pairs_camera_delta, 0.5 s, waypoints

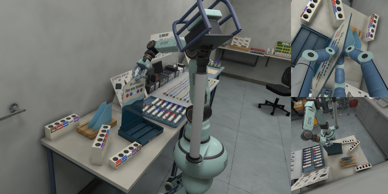R -65 -119 1379, -48 85 -19, -79 -33 53, 0, tips 0 -9 146, 5 4 146, -5 4 146. Base. Camera 853, 11 -90 -41

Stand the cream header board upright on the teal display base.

position x=+2 y=+11 z=+8 rotation rx=-0.1 ry=-0.2 rz=+0.3 grip=+21 thumb thumb_x=+0 thumb_y=+21 thumb_z=-13 index index_x=-24 index_y=-15 index_z=-20 middle middle_x=+24 middle_y=-15 middle_z=-20 | base forward=+0 left=+0 turn_left=+0.0
